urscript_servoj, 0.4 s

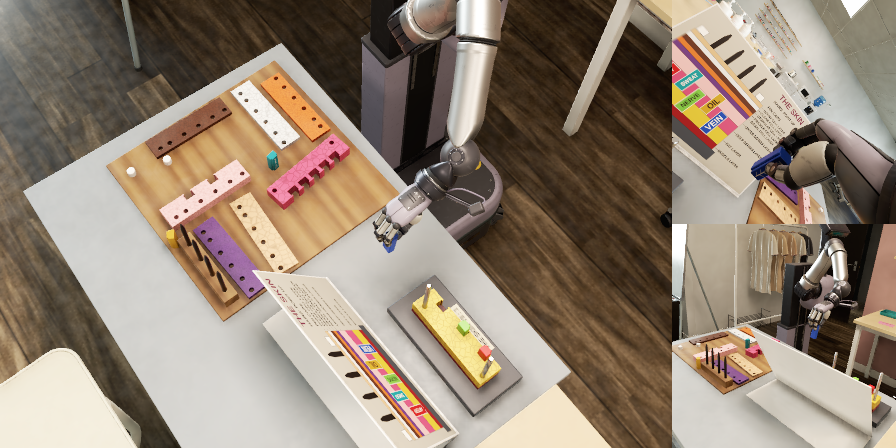R joints 153 -3 -37 106 126 38 -77, 414 -484 252, -2 -32 -95, -2 -95 32, 13, tips 13 27 104, 18 53 105, 4 53 104, -10 48 102. Torso joints 741. Base. Camera 882 -912 1576, -37 24 -90, 58 81 -2
servoj([2.6637, -0.0580, -0.6405, 1.8425, 2.2064, 0.6593, -1.3512])
rq_move(213)
set_thumb([0.013, 0.027, 0.104])
set_index([0.018, 0.053, 0.105])
set_middle([0.004, 0.053, 0.104])
set_ring([-0.010, 0.048, 0.102])
set_torso([0.741])
set_base([0.000, 0.000, 0.0000])

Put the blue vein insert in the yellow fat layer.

servoj([2.4439, 0.0065, -0.4522, 1.4799, 2.3024, 0.8883, -1.3590])
rq_move(255)
set_thumb([0.014, 0.039, 0.100])
set_index([0.017, 0.046, 0.103])
set_middle([0.004, 0.048, 0.102])
set_base([0.000, 0.000, 0.0002])
